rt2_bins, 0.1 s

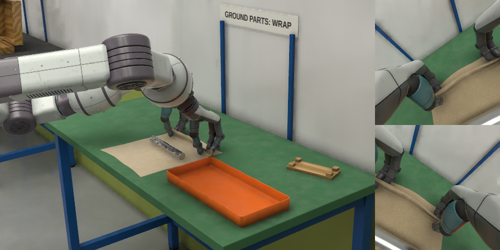R 907 -256 820, -1 0 -100, 99 -12 0, 16, tips 21 39 153, 29 78 154, 5 73 154. L 938 -58 820, 0 -1 -100, -99 14 0, 10, tips 22 -40 153, 29 -72 155, 6 -68 155. Base. Camera -252 -1573 1536, 60 73 -34, 76 -65 -4

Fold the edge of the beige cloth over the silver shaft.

0 127 128 128 128 128 128 235 128 129 128 128 127 128 128 127 128 127 128 128 128 128 128 251 128 127 128 128 129 128 128 129 128 128 128 128
